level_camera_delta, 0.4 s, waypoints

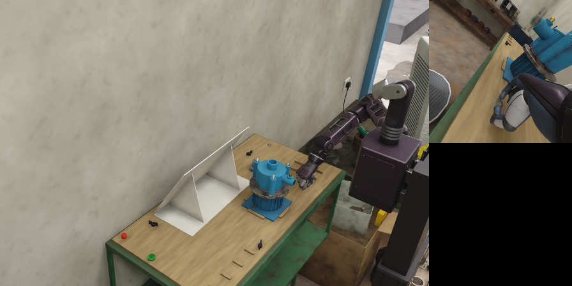R 435 1204 1535, -2 100 -2, -73 -3 -68, 8, tips 14 24 91, 15 52 92, 5 37 55, -8 34 49, -18 34 44. Base. Camera 1238, 2 54 84, 100 -5 0

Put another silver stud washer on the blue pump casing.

R470409495500498500492t500505498i501494497m500501499r500501499l500500500 B500500500
